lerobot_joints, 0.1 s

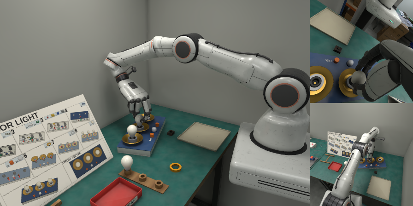R joints 11 67 42 -49 137 134, 652 -132 104, -1 -1 -100, -95 30 1, 34, tips 22 37 176, 34 91 178, 9 93 178, -15 61 79, -31 59 72. Torso joints 576. Base. Camera 151 775 594, 39 -84 -37, -91 -41 -1
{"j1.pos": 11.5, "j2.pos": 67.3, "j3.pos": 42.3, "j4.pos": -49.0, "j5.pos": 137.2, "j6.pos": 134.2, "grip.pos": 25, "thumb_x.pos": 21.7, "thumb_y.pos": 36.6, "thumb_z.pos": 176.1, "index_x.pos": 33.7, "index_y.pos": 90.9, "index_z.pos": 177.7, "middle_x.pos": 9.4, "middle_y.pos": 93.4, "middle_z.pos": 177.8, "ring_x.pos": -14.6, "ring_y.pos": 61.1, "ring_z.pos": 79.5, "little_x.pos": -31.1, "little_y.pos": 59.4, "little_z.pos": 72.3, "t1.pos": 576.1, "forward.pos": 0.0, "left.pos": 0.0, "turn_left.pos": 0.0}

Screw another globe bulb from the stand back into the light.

{"j1.pos": 16.0, "j2.pos": 65.0, "j3.pos": 46.5, "j4.pos": -31.1, "j5.pos": 128.4, "j6.pos": 157.4, "grip.pos": 15, "thumb_x.pos": 22.9, "thumb_y.pos": 52.2, "thumb_z.pos": 172.3, "index_x.pos": 32.5, "index_y.pos": 84.4, "index_z.pos": 175.8, "middle_x.pos": 9.0, "middle_y.pos": 84.0, "middle_z.pos": 174.2, "ring_x.pos": -15.0, "ring_y.pos": 61.6, "ring_z.pos": 79.0, "little_x.pos": -30.3, "little_y.pos": 59.2, "little_z.pos": 72.9, "t1.pos": 576.2, "forward.pos": 0.0, "left.pos": 0.0, "turn_left.pos": 0.0}
